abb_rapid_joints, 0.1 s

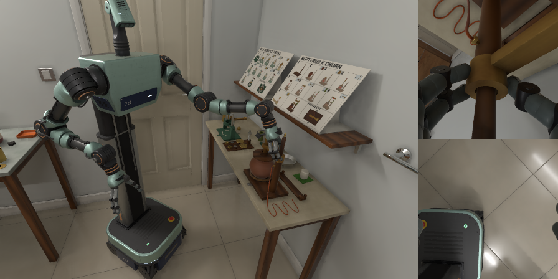R joints -51 10 136 6 -62 93, 241 -250 50, 37 4 -93, 9 -100 0, 126, tips 0 -75 146, 12 74 147, -12 74 147. L joints 59 -3 43 1 -74 -92, 785 197 233, 47 -5 -88, 8 100 -2, 30, tips 0 24 144, 12 -24 146, -12 -24 146. Torso joints 759. Base. Camera 901 -681 758, -43 76 -48, 86 50 3
T_ROB_R: MoveAbsJ [-51.2,10.2,136.1,5.6,-62.5,92.6], vmax, fine, tool0;
T_ROB_R: g_MoveTo 126.1;
T_ROB_R: Set_thumb [0.0,-74.9,145.6];
T_ROB_R: Set_index [11.5,73.7,146.7];
T_ROB_R: Set_middle [-11.5,73.7,146.7];
T_ROB_L: MoveAbsJ [58.5,-2.8,43.1,0.7,-73.6,-92.4], vmax, fine, tool0;
T_ROB_L: g_MoveTo 30.5;
T_ROB_L: Set_thumb [0.0,23.8,144.4];
T_ROB_L: Set_index [11.5,-23.9,145.9];
T_ROB_L: Set_middle [-11.5,-23.6,145.9];
Set_torso [758.9];
Set_base [0.0,0.0,0.0];

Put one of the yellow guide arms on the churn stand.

T_ROB_R: Set_index [11.5,73.6,146.8];
T_ROB_R: Set_middle [-11.5,73.6,146.8];
T_ROB_L: MoveAbsJ [58.5,-2.8,42.6,0.7,-73.1,-92.4], vmax, fine, tool0;
T_ROB_L: g_MoveTo 15.8;
T_ROB_L: Set_thumb [0.0,0.6,135.3];
T_ROB_L: Set_index [11.5,-4.7,139.6];
T_ROB_L: Set_middle [-11.5,-4.0,139.4];
Set_base [0.0,0.1,0.0];
